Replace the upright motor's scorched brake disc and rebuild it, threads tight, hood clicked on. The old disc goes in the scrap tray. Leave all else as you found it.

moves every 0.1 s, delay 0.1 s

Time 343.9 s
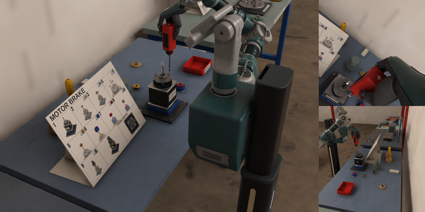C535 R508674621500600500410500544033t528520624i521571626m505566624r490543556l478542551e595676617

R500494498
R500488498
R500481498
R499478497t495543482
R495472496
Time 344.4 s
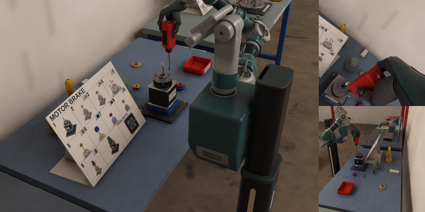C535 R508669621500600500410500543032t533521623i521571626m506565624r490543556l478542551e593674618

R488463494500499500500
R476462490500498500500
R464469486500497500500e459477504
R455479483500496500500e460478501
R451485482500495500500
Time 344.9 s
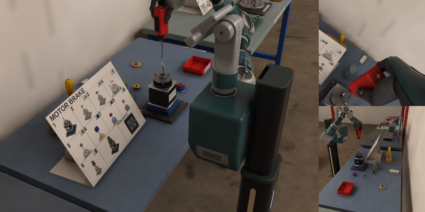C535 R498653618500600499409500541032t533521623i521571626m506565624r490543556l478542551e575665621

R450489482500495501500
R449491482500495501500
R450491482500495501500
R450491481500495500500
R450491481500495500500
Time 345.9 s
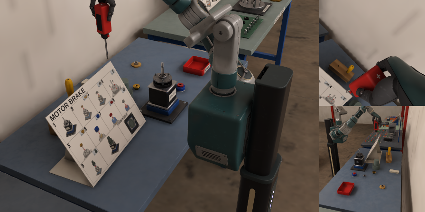C535 R444645601500600498403501524032t533521624i521572626m506565624r490543556l478542551e530648610

R456521484500496501500
R463532486500497501500
R468539488500497501500
R470542489500497500500e485520496
R470542489500497500500e484519494
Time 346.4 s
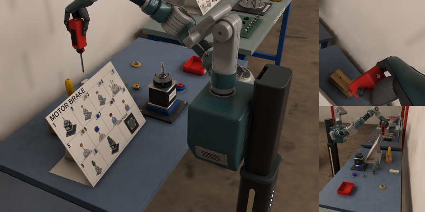C535 R422658594500600497401500517032t533522624i521572626m506565624r490543556l478542551e515653603

R470542488500497501500e482520493
R470542489500497501500e483521492
R470542489500497500500
R471542490500498500500t493542483i500475492
R474541490500498501500
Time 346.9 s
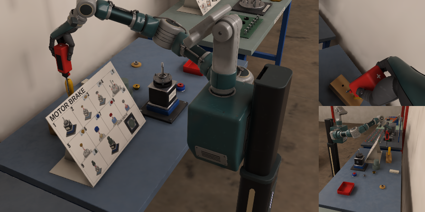C535 R405682589500600497401500511032t533522624i521572626m505565624r490543556l478542551e506663599

R481535492500498501500
R490526495
R497516498
hold
hold
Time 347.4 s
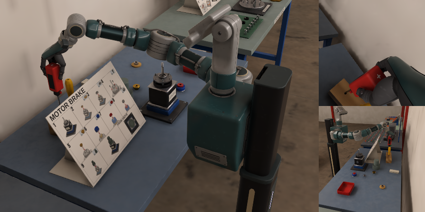C535 R397699586500600497400500508032t532522624i521572626m505565624r490543556l478542551e501672595

hold
hold
R501499498500498500500
R501499498500495501500
R501500498500492501500
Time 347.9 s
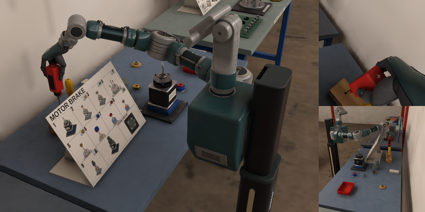C535 R397699586500600497400500506032t532522624i521572626m505565624r490543556l478542551e501672596

R501500498500490501500
R501501497500490501500
R501502497500493501500
R501503498500496501500
R501503499
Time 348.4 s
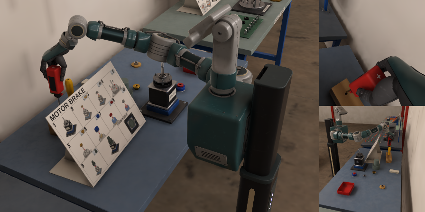C535 R397701585498600497400498492032t532522624i521572626m505565624r490543556l478542551e501675596

R501503499
R501503499
R501504499
R501504499
R501506498e499499500
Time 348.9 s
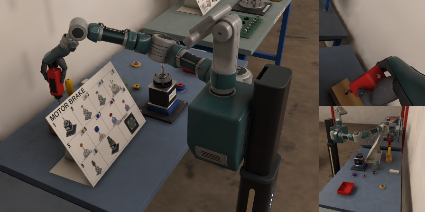C535 R397703586498600497400497491032t532522624i521572626m505565624r490543556l478542551e501676596

R500499499e497500497
R501498499
R500499498
hold
hold
hold
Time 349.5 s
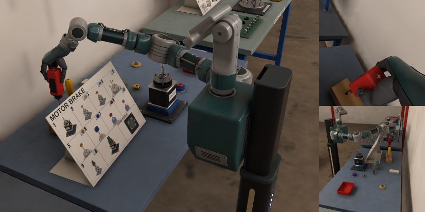C535 R397702585498600497400498491032t532522624i521572626m505565624r490543556l478542551e501676596

R501499499
R500500500501499499500
R500500498
R501500496
R503500495t492542483
R504500497
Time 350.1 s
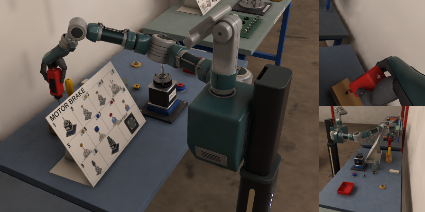C535 R397702585499600498401498490032t532522624i521572626m505565624r490543556l478542551e501676596

R505500499
R504500502
R503501503
R500501503
R498500502
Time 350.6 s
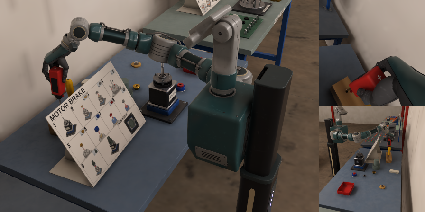C535 R398703586498600498401498490032t531521624i521572626m505566624r490543556l478542551e502677597

R496500500
R495501497
R496501495
R499501493
R501501493
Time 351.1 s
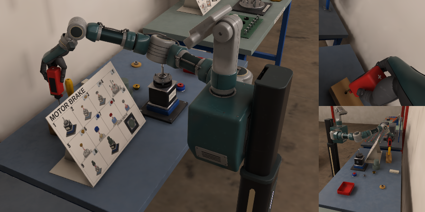C535 R396703586499600497401499490032t531522624i521572626m505566624r490543556l478542551e500676595

R504501496
R505501499
R503502501
R501502501t495542482
hold
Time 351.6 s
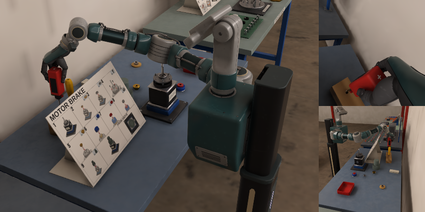C535 R397702586498600498401498490032t531522624i521572626m505566624r490543556l478542551e501676596

hold
hold
hold
hold
hold
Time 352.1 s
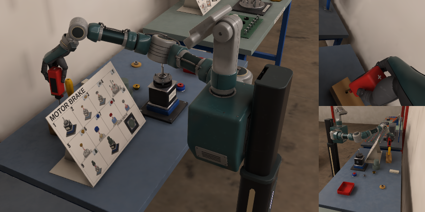C535 R397703586499600497401498490032t531522624i521572626m505566624r490543556l478542551e501677596

hold
R500504499
R500506499
R500507498
R500499499500500500500
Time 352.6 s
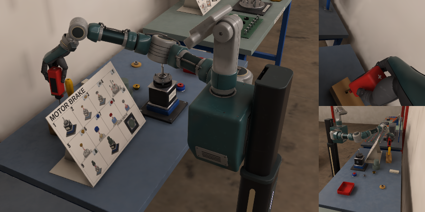C535 R397703586498600497401498490032t531522624i521572626m505566624r490543556l478542551e501677596

R500499499
hold
hold
hold
hold
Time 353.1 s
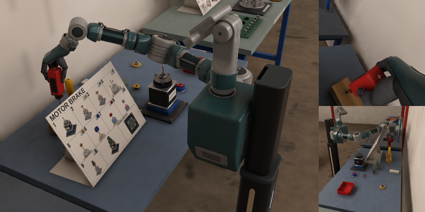C535 R397703586499600497401498490032t531522624i521572626m505566624r490543556l478542551e501677596

hold
hold
R501499498
R501496498
R500493498
R500491498
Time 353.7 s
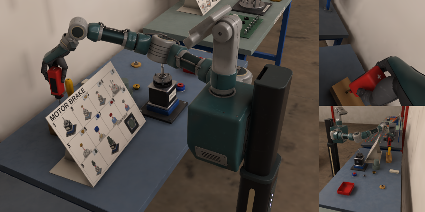C535 R397702586499600497401499490032t531522624i521572626m505566624r490543556l478542551e501677596

R501490497
hold
hold
hold
hold
hold
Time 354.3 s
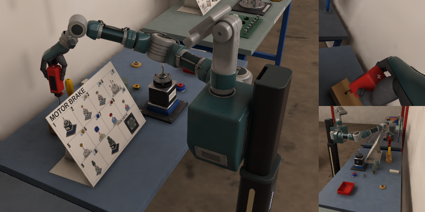C535 R397700586499600497401498490032t531522624i521572626m505566624r490543556l478542551e501675596

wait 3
R500499498501501500500
R500501498502503499500
R500502498501503499500
R500503498501502499500
R501504499
R501504498
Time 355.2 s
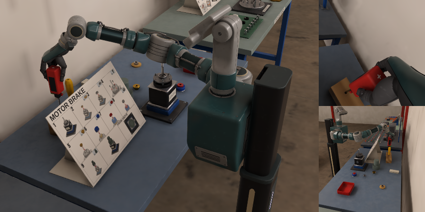C535 R397701586500600499400500493032t531522624i521572626m505566624r490543556l478542551e500675595

R501504499
R501504499
R501504499
R501504498
R501503498
